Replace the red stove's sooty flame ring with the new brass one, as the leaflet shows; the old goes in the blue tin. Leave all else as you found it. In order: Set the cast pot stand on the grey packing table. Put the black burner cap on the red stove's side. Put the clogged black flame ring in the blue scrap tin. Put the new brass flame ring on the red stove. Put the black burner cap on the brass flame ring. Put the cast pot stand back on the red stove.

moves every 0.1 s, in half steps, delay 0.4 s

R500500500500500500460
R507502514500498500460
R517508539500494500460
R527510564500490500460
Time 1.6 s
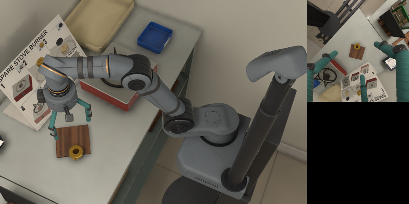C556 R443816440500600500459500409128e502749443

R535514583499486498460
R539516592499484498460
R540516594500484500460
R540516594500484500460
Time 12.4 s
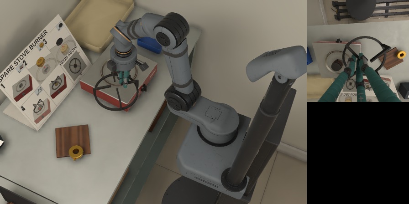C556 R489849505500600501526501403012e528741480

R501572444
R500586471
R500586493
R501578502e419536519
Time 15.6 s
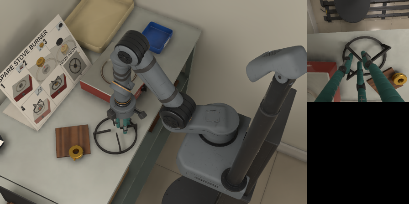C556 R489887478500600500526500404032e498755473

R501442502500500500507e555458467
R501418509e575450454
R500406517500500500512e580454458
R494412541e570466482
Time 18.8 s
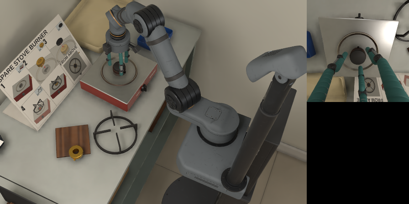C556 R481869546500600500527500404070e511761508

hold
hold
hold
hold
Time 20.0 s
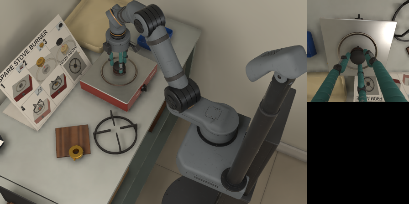C556 R481866545500600500527500404050e511760507

R520512412
R518528427
R510542454
R504548481
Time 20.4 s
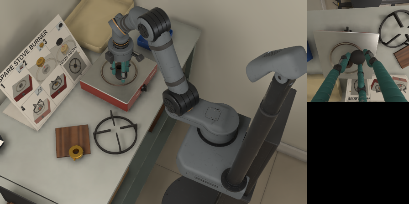C556 R485863527499600501527501404050e515751495

R501540494
R502526499
R502512499
hold
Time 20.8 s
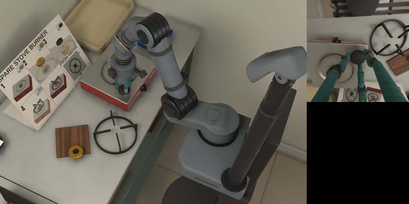C556 R488870514500600500527500404050e514749487

hold
R498500501
hold
hold
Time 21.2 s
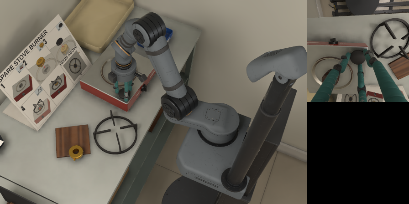C556 R488875514499600500527500404050e511752490

hold
hold
hold
hold
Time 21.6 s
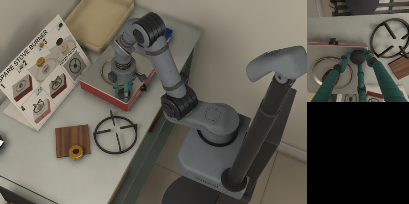C556 R488875514500600500527500404050e511752490

hold
R500500500500500500516
hold
hold
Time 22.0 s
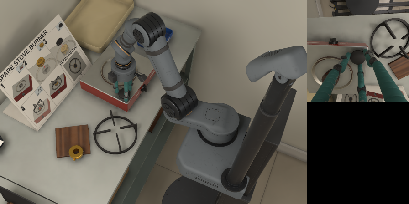C556 R488875514500600500527500404050e511752490

hold
hold
hold
hold
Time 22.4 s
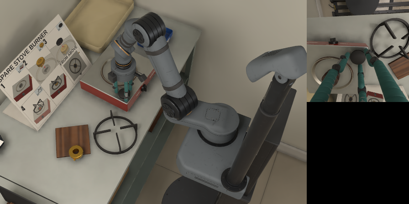C556 R488875514500600500527500404059e511752490

hold
R500476500
R500454507500500500504
R495450535
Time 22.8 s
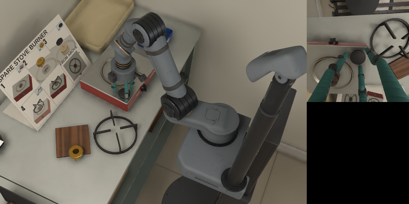C556 R488875514500600500527500404067e511752490

R486462565500500500507
R480480588
R479496597
R480500588
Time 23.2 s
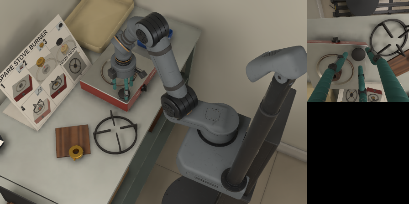C556 R488869515499600500527500404070e513750488

R483500575
R487500559
R492502544
R494500523
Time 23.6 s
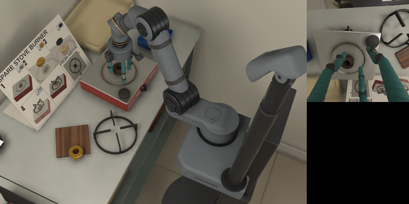C556 R484865534500600500526500404075e514753497

hold
R500500500
hold
R500504500
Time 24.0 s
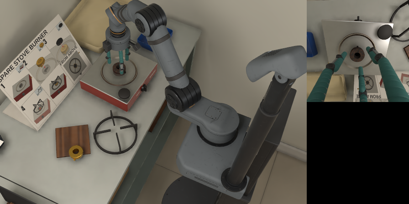C556 R481865546500600500527500404075e512758507

R500520500
R499538498
R499540498
R500532500
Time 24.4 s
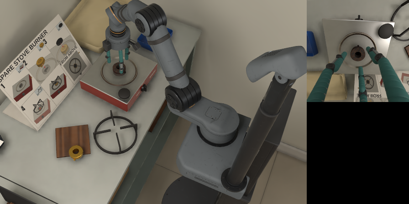C556 R481865546500600500527500404075e512758507

R500516500
hold
hold
R498500501500500500468
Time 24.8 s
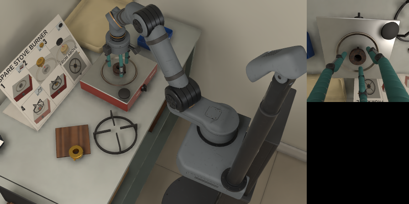C556 R481872546500600500527500404075e510761509

hold
hold
R500500500
hold
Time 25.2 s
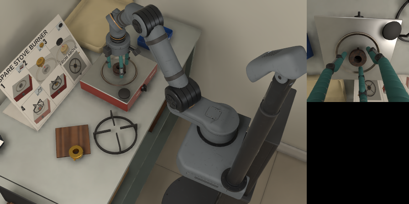C556 R481873546500600500526500404075e510762510

hold
hold
hold
hold
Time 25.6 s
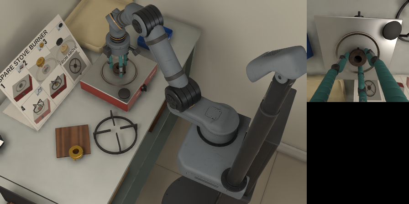C556 R481873546500600500526500404058e510762510

hold
R501474502
R505450507
R524446532
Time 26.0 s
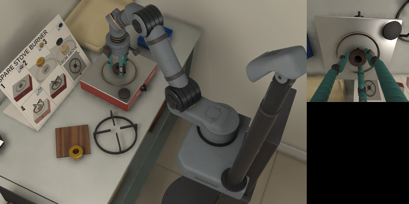C556 R481873546500600500526500404057e510762510

R543458560
R554478579
R557494587
R557498584
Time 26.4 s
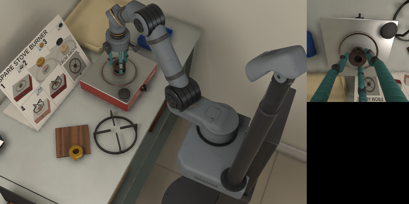C556 R481867547500600500527500404057e511760509

R556498583
R557498584
R557498584
R554498579
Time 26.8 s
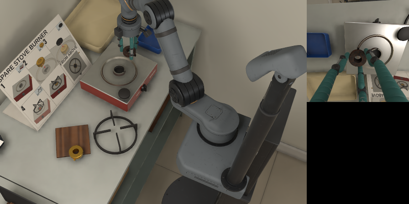C556 R493863564500600499526499404057e519761518

R549498568
R538498556
R529498543
R516498523
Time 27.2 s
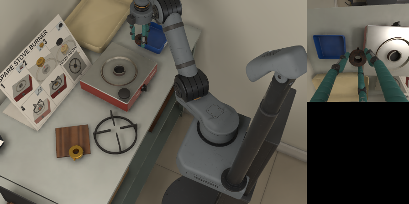C556 R506863583500600499527499404057e527767531

hold
hold
hold
B500499500
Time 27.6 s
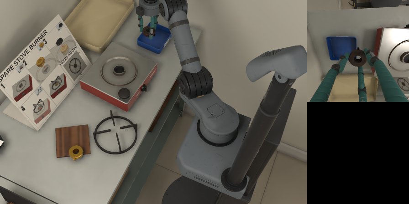C556 R514863594500600500526500404057e533774540

B500490500
B500475500
B500462500
B499458500
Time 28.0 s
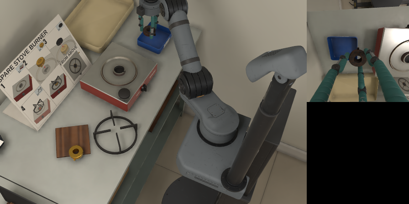C556 R514863594500600500527500404057e534775540

B499464500
B500478500
hold
hold
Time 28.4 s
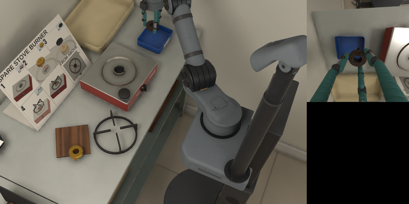C556 R517863602500600501527501404057e537774549

hold
hold
hold
hold
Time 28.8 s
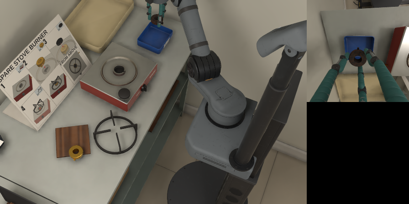C556 R522863612500600500526500404057e542775559

hold
hold
hold
hold
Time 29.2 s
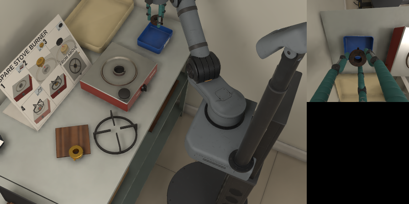C556 R522863612500600500526500404057e542775558

R500520500
R500544500
R499568498
R499578498
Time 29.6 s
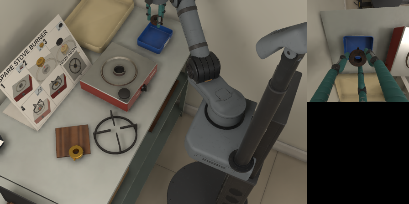C556 R522863612500600500526500404057e542775558

R500578500
R502572499
R502560499
R499548498
